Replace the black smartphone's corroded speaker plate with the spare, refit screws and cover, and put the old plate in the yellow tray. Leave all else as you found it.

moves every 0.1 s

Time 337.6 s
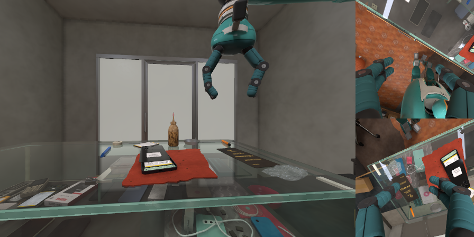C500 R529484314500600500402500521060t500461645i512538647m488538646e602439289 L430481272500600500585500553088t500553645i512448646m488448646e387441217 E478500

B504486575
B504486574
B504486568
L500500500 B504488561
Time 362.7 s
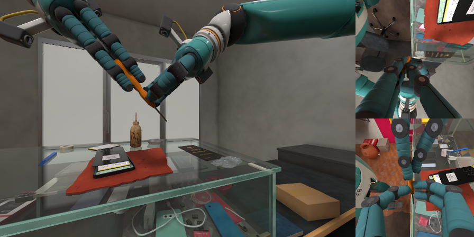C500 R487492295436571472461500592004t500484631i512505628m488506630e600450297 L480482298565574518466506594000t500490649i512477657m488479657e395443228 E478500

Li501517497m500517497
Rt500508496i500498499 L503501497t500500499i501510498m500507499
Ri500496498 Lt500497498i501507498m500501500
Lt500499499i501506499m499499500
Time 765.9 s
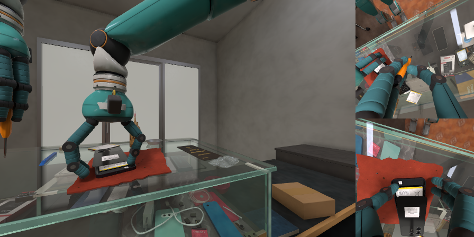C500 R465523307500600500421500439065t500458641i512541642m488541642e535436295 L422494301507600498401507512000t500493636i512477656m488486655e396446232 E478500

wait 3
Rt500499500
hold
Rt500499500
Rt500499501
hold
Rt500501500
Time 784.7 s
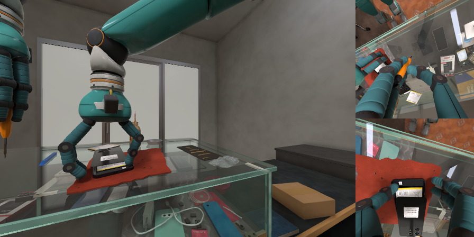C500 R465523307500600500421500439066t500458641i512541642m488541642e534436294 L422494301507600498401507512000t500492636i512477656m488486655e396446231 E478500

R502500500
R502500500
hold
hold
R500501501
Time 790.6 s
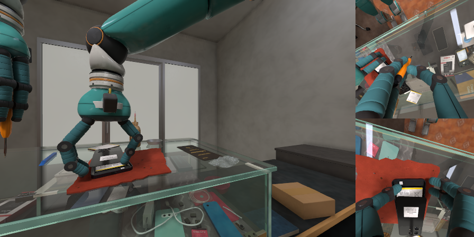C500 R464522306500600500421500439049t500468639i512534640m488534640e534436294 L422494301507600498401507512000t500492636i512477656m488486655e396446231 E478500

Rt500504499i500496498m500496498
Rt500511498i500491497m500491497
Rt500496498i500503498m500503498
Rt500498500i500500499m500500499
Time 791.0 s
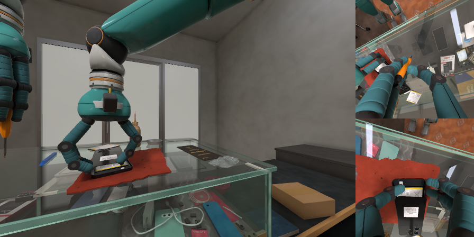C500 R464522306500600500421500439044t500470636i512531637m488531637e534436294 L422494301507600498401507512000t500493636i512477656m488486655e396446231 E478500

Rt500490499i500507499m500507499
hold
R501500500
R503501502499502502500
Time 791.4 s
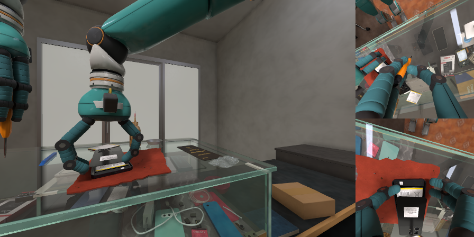C500 R464522306500600500421499439056t500463635i512536636m488536636e534436294 L422494301507600498401507512000t500493636i512477656m488486655e396446231 E478500

R505501503498504503500
R505502503
R502502501
R500503500
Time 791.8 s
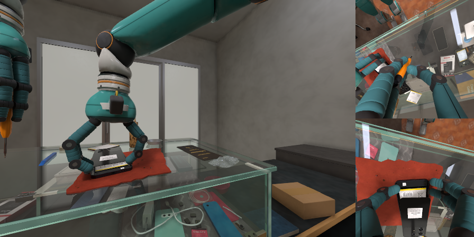C500 R466523307497600498419497442056t500463635i512536636m488536636e537437296 L422494301507600498401507512000t500492636i512477656m488486655e396446231 E478500

hold
R500502500e498498499
hold
R500501500
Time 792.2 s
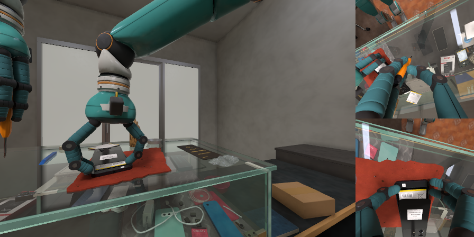C500 R466523307497600498419497441056t500463635i512536636m488536636e536436296 L422494301507600497401507512000t500492636i512477656m488486655e396446232 E478500

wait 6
R500501500
hold
hold
R500501500
hold
hold
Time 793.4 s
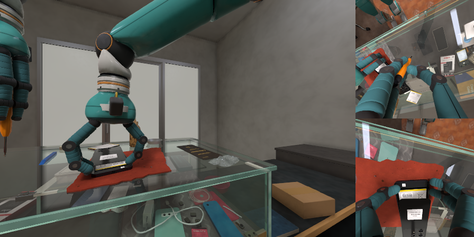C500 R466524307498600498419497441056t500463635i512536636m488536636e536436296 L422494301507600498401507512000t500492636i512477656m488486655e396446232 E478500

hold
R500500500
R501499500
R501498501
R502498501
R502499501
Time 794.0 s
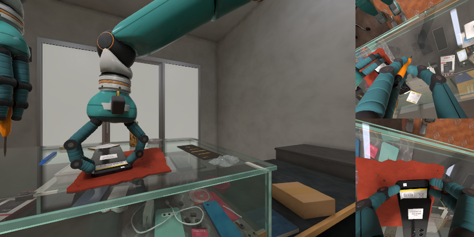C500 R466523307497600498419497441056t500463635i512536636m488536636e537436296 L422494301507600498401507512000t500493636i512477656m488486655e396446232 E478500

R502500501
R501501501
R500502501
hold
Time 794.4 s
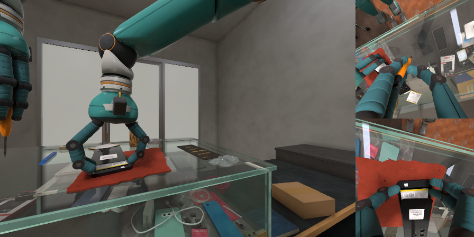C500 R467524308497600498419497441056t500463635i512536636m488536636e537436296 L422494301507600498401507512000t500493636i512477656m488486655e396446232 E478500

R500502500
hold
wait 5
Rt500499500
hold
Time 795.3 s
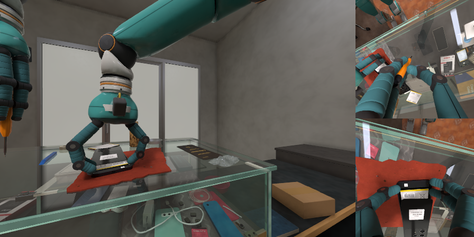C500 R467524308498600498419497441056t500463635i512536636m488536636e537436296 L422494301507600498401507512000t500493636i512477656m488486655e396446232 E478500

hold
R500501500
hold
R499501499
R499502499
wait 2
R499502499
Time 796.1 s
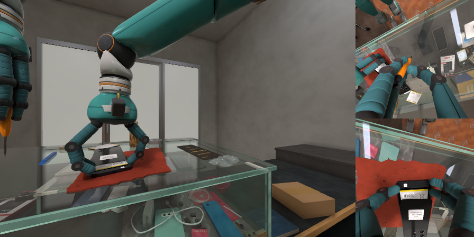C500 R466524308498600498419497441056t500463634i512536636m488536636e537436296 L422494301507600498401507512000t500493636i512477656m488486655e396446232 E478500

hold
Rt500500501
Rt500501501
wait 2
Rt500501501
hold
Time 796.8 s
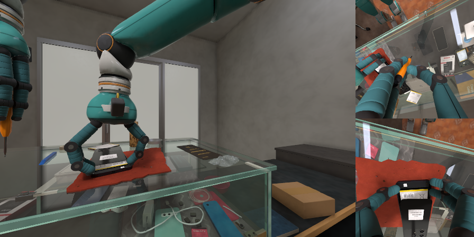C500 R466524308498600499419497442056t500462635i512536636m488536636e536436296 L422494301507600498401507512000t500493636i512477656m488486655e396446232 E478500

hold
R500501500498500502500t500502501
R500500500497500504500
R500500500496500506500
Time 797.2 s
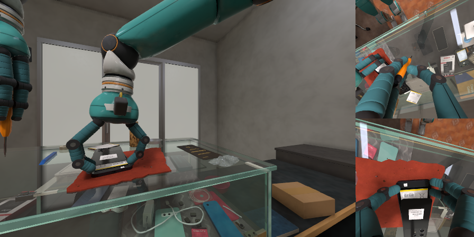C500 R466523308495600496419493442056t500463635i512536636m488536636e538436297 L422494301507600498401507512000t500493636i512477656m488486655e396446232 E478500

R500500500496500506500
R500500500496500506500
R500500500496500506500t500501500
R500500500495500507500
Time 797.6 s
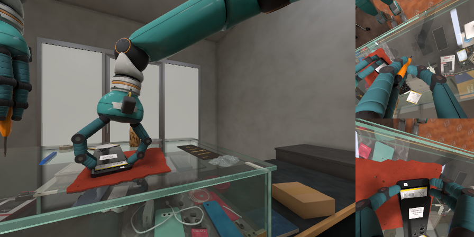C500 R466522308487599490420484443055t500464635i512536636m488536636e543438299 L422494301507600498401507512000t500493636i512477656m488486655e396446232 E478500

R500500500495500507500e512504505
R501500501
hold
Rt500499500
Rt500498500
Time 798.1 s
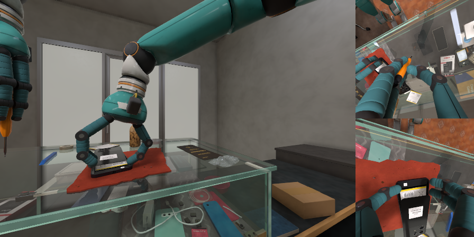C500 R467522308482598487421478443054t500465634i512536636m488536636e547439300 L422494301507600498401507512000t500492636i512477656m488486655e396446232 E478500

hold
Rt500498501
Rt500498501
Rt500498501
R500501500t500498501
R500500500
hold
R499499499501500498500t500498500
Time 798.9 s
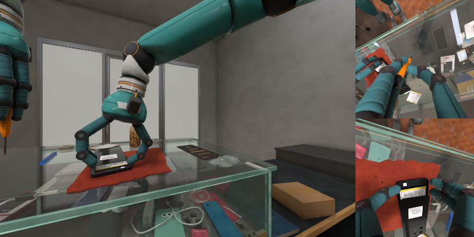C500 R466522308482597487421478443055t500464635i512536636m488536636e547439300 L422494301507600498401507512000t500493636i512477656m488486655e396446232 E478500

R499498499503500495500t500498500
R498498499505500493500
R498499499506500492500
R499500499506499492500t500501500
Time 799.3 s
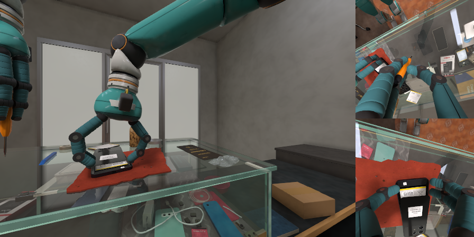C500 R466522307491599494419489442057t500462635i512536636m488536636e541436297 L422494301507600498401507512000t500492636i512477656m488486655e396446232 E478500

R499500499505500492500
R499501499503500495500
hold
hold
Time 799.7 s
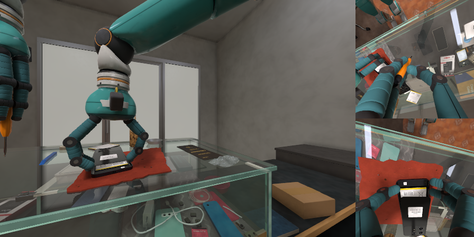C500 R466522307499600499419498441056t500463635i512536636m488536636e536435295 L422494301507600498401507512000t500492636i512477656m488486655e396446232 E478500

hold
Rt500498503i500502503m500502503
hold
Ri500501502m500501502
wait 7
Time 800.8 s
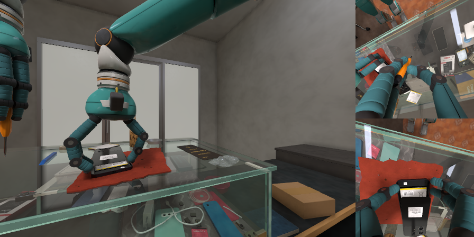C500 R466522307499600499419498441060t500461638i512538639m488538639e536435295 L422494301507600498401507512000t500492636i512477656m488486655e396446232 E478500

R499501500501500499500
R498502501
R498503501501500499500
R499503500
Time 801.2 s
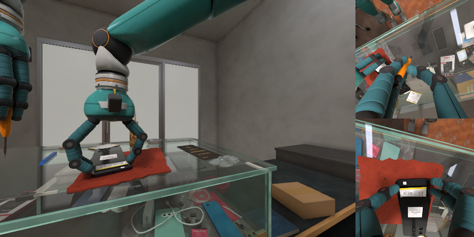C500 R466523308500600500419500441060t500461638i512538639m488538639e535436295 L422494301507600498401507512000t500492636i512477656m488486655e396446232 E478500

R500502500
R500502500
R500502500
R500502500
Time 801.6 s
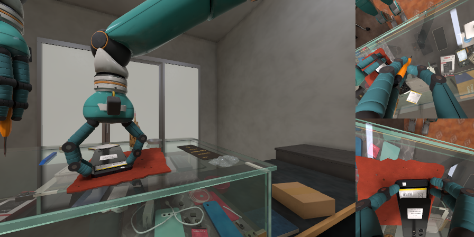C500 R466523308500600500419500441060t500461638i512538639m488538639e535436295 L422494301507600498401507512000t500493636i512477656m488486655e396446232 E478500

hold
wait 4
R500501499t500499500
R499502499
R499502499
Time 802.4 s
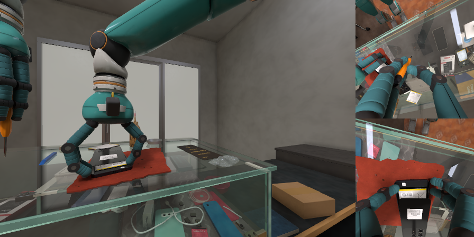C500 R465524307500600500419500441060t500461637i512538639m488538639e534436295 L422494301507600498401507512000t500492636i512477656m488486655e396446232 E478500

R499502499
R499502499498500503500
R499501500496500505500t500500501
R500501500495500506500e511502505
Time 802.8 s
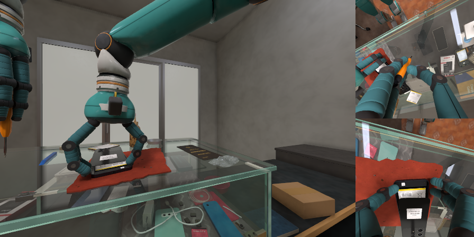C500 R465523307496600497419495441061t500460637i512538639m488538639e536437296 L422494301507600498401507512000t500493636i512477656m488486655e396446232 E478500

R500501500496500507500
R500501500496500507500
R501502500495500506500t500501501
hold
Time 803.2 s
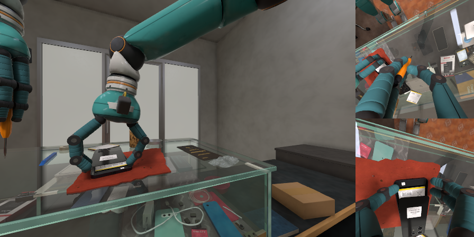C500 R465523307489599492420486442060t500461637i512538639m488538639e541438298 L422494301507600498401507512000t500493636i512477656m488486655e396446232 E478500

hold
hold
Rt500501502
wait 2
R499503499497500504500
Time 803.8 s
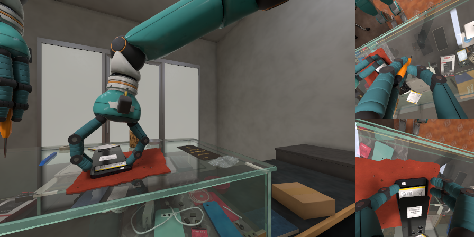C500 R465522307488599492420486442060t500461638i512538639m488538639e541438298 L422494301507600498401507512000t500492636i512477656m488486655e396446232 E478500

R500503500496500506500
R500503500495500507500
R500503500495499507500
R500503500495499507500
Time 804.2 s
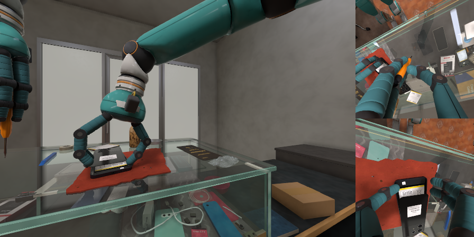C500 R466521308480597486421476443059t500461638i512538639m488538639e546440301 L422494301507600498401507512000t500492636i512477656m488486655e396446232 E478500

R500503500495500507500
R500503500495500507500
R501502501495499507500t500499500
Rt500498500
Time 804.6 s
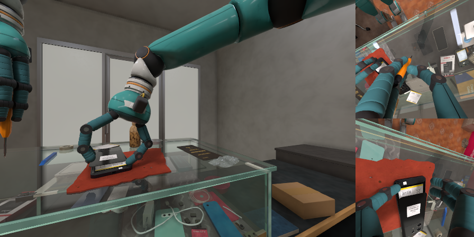C500 R466521308472594480424466445057t500463638i512538639m488538639e552443303 L422494301507600498401507512000t500493636i512477656m488486655e396446232 E478500

Rt500497500
R499503499499500501500t500496501
hold
R500503500499500501500t500496501
hold
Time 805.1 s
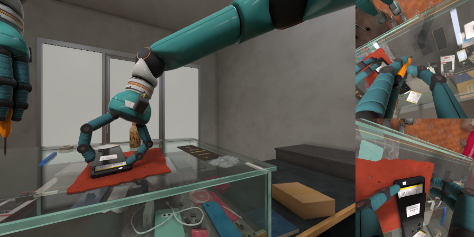C500 R466521308472594480424465445059t500462637i512538639m488538639e553443303 L422494301507600498401507512000t500493636i512477656m488486655e396446232 E478500

hold
Rt500496501
R499503500
R499503499t500496501
R499503499t500496501
R498503499
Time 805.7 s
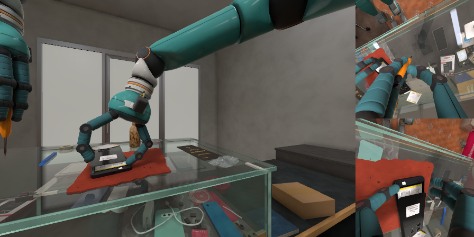C500 R465520308471594480424465445060t500461637i512538639m488538639e553443303 L422494301507600498401507512000t500492636i512477656m488486655e396446232 E478500

hold
Rt500497502
R499503499
hold
R499503499499500501500
hold
Rt500498501
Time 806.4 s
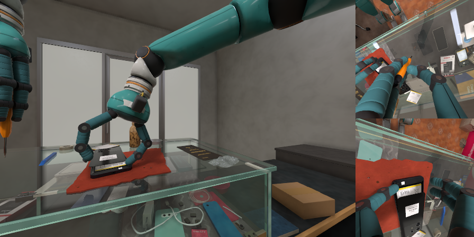C500 R465520307471594480424465445061t500460638i512538639m488538639e552443303 L422494301507600498401507512000t500492636i512477656m488486655e396446232 E478500

hold
Rt500499501
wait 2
R500503500
Rt500499500
R500502500t500499500
Rt500499500
R500501500
R500500500t500500501
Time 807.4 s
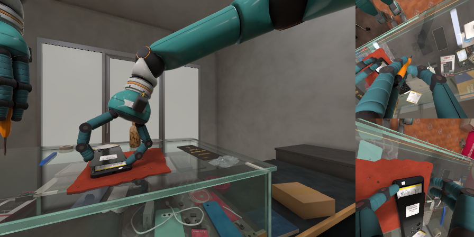C500 R465520307471593479424464445060t500460638i512538639m488538639e553443303 L422494301507600498401507512000t500493636i512477656m488486655e396446232 E478500

hold
R500499500
hold
Rt500500499
R499499499
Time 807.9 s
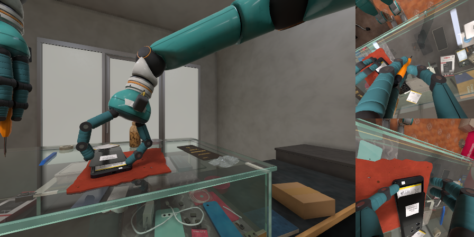C500 R465520307471593479424464445060t500460638i512538639m488538639e553443303 L422494301507600498401507512000t500493636i512477656m488486655e396446231 E478500

hold
hold
hold
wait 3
R501500500
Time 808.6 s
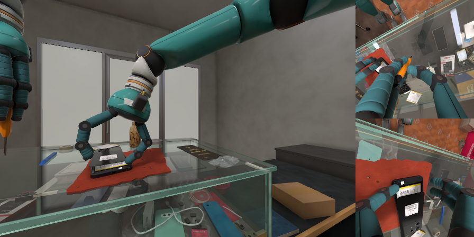C500 R465519307471593479424464445060t500460637i512538639m488538639e553443303 L422494301507600498401507512000t500492636i512477656m488486655e396446231 E478500

R501501501
R501501501
R501501501e499497499
R501501501
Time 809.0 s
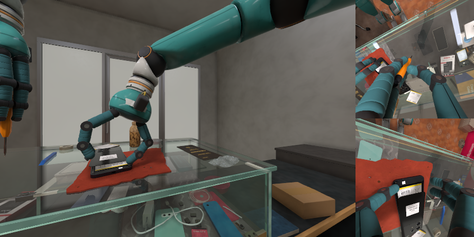C500 R466520308471593479424464445060t500460637i512538639m488538639e553442303 L422494301507600498401507512000t500493636i512477656m488486655e396446232 E478500

hold
R501501500
R500502500
R500503500
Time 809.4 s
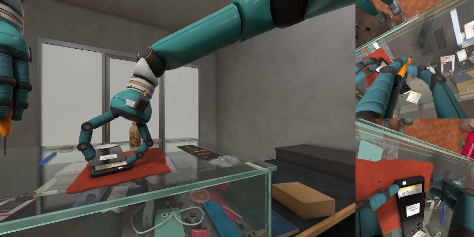C500 R466520308471593479424464445060t500461637i512538639m488538639e553442303 L422494301507600498401507512000t500493636i512477656m488486655e396446231 E478500

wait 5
Rt500499501
hold
hold
hold
hold
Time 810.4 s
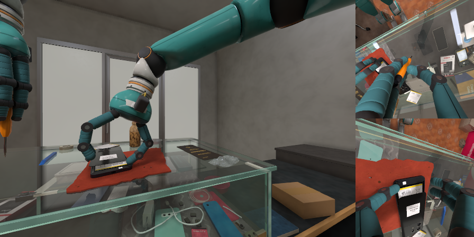C500 R466520308471593479424464445059t500461637i512538639m488538639e553442303 L422494301507600498401507512000t500493636i512477656m488486655e396446232 E478500

R499501499
hold
R499501499
R499501499
hold
R499501499t500499501
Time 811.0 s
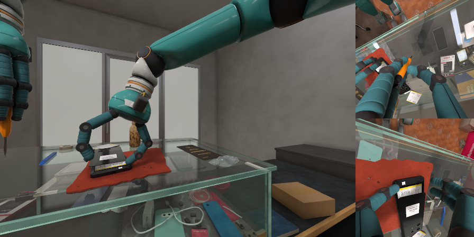C500 R465520307471593479424464445060t500461638i512538639m488538639e553442303 L422494301507600498401507512000t500493636i512477656m488486655e396446232 E478500

R498501499
hold
hold
R498502499
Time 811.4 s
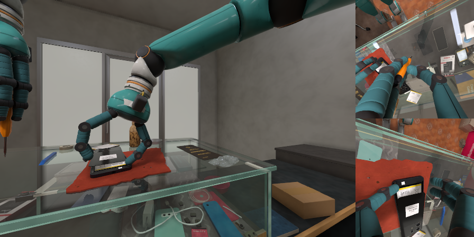C500 R465520307471593479424464445061t500460638i512538639m488538639e552442303 L422494301507600498401507512000t500492636i512477656m488486655e396446232 E478500

hold
R499502499t500501500
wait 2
Rt500501500
hold
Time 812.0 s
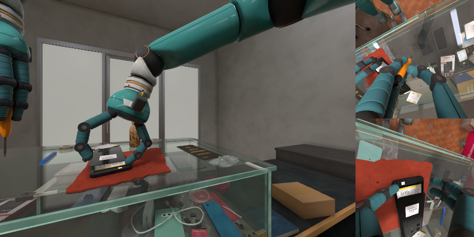C500 R465520307471594479424465445061t500460638i512538639m488538639e552442303 L422494301507600498401507512000t500493636i512477656m488486655e396446232 E478500

Rt500502500
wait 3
R500501500
R501501501
R501500501500500500500t500502500 L500500500
R500499500501500498500
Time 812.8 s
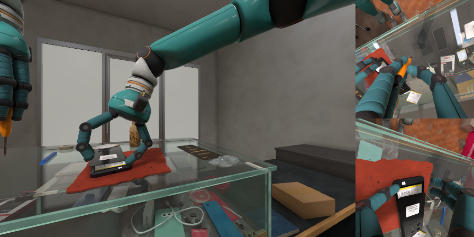C500 R465520307471594479424465445059t500461638i512538639m488538639e553442303 L422494301507600498401507512000t500492636i512477656m488486655e396446232 E478500

R499499499503500495500
R498499499506500492500
R497500498507500490500t500499500
R496501497508500489500
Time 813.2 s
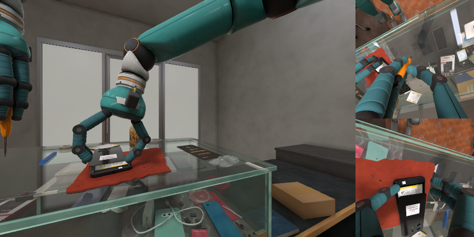C500 R465520307482597487421477443059t500462638i512538639m488538639e546439300 L422494301507600498401507512000t500492636i512477656m488486655e396446232 E478500

R496502497508500489500e473489486
R497502498508500489500e473490485
R497503498507500489500
R499503499504500493500
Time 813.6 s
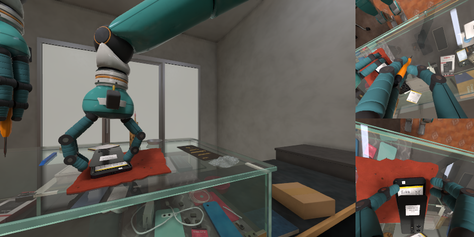C500 R464521306498600499419498442060t500461638i512538639m488538639e535436294 L422494301507600498401507512000t500493636i512477656m488486655e396446232 E478500

R499501500
hold
hold
hold
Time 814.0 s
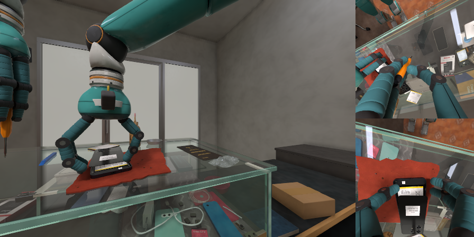C500 R464521306500600500419500442060t500461638i512538639m488538639e533435294 L422494301507600498401507512000t500493636i512477656m488486655e396446231 E478500

Rt500498503i500503504m500503504
R500500500t500497504
hold
hold
hold
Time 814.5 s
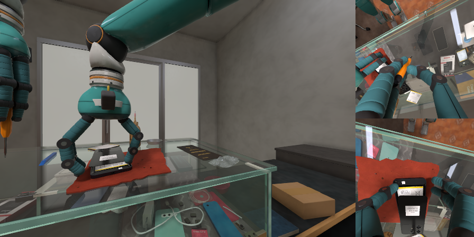C500 R464521306500600500419500442066t500458642i512541643m488541643e534435294 L422494301507600498401507512000t500492636i512477656m488486655e396446231 E478500

hold
hold
hold
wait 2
R500501499
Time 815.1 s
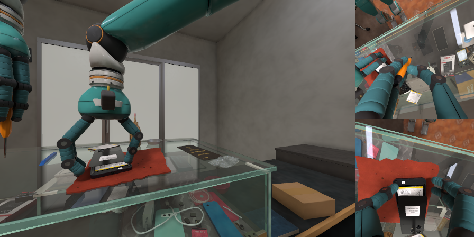C500 R464521306500600500419500442066t500458642i512541643m488541643e534435294 L422494301507600498401507512000t500493636i512477656m488486655e396446231 E478500

R499502498
R499503498
R500503499
hold
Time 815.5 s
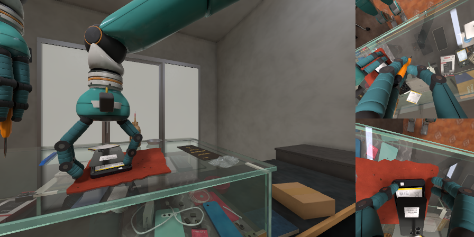C500 R464522306500600500419500441066t500458642i512541643m488541643e533436294 L422494301507600498401507512000t500493636i512477656m488486655e396446231 E478500

R500502500
hold
R500501500
R500501500
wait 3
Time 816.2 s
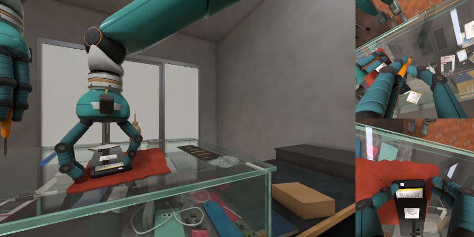C500 R464523306500600500419500442066t500458642i512541643m488541643e533436294 L422494301507600498401507512000t500492636i512477656m488486655e396446232 E478500

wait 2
R500501499
hold
R499501499
hold
